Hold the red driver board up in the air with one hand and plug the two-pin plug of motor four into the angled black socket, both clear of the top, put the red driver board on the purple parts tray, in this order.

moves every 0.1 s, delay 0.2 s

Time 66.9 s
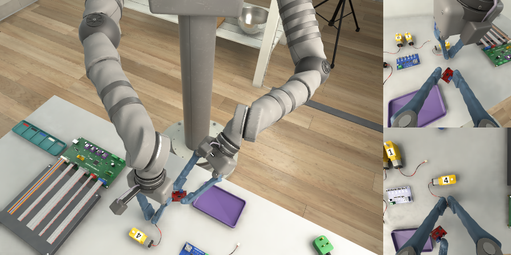C552 R471676311493598482416504555003e439596396 L489670323438565456446505584031e587637410

R505492500496535497500 L501499490495499499500
R504492500496535497500 L501499490495499499500
R504493500495534497500 L500499490495499500500
R504493500495533497500 L500499490495500500500
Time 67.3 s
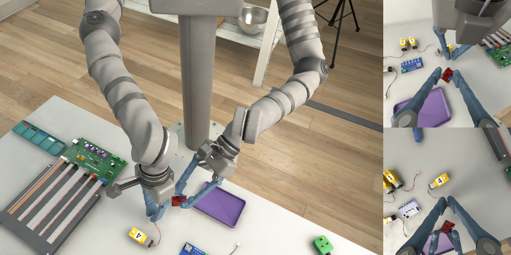C552 R472673311489598481445510583003e442594396 L489669319438563453446510584031e586638410

R503494500495531498500e507502501 L500499490495500500500
R502495500496525498500 L499499491496500500500
R501497500497518499500 L497499492496500500500
R500499500498510499500 L493499494
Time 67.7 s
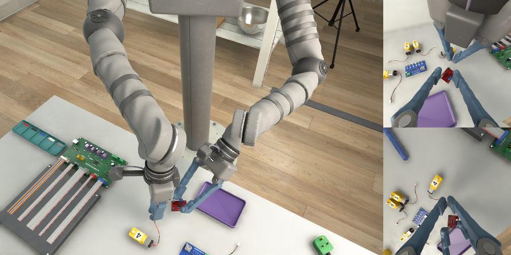C552 R473671311485597480477516596003e443594396 L489669316438560450446514583031e586638410

L490499496
R500500500 L490500498
L492500499
L496500500
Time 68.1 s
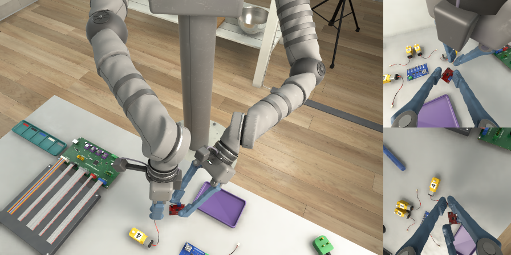C552 R474670311484597480493519598003e444594396 L487669314438559448446517582031e583638409

hold
hold
hold
L500500500500499501500
